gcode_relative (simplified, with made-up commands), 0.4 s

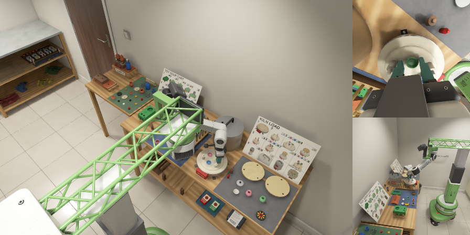R 673 -19 884, 1 0 -100, -70 -71 -1, 43. Base. Camera -229 -530 2305, 50 50 -71, 67 -74 -4

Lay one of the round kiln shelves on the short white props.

G91 G1 X4.0 Y-20.9 Z50.4 A6.0 B-9.7 C-4.5 S82.6
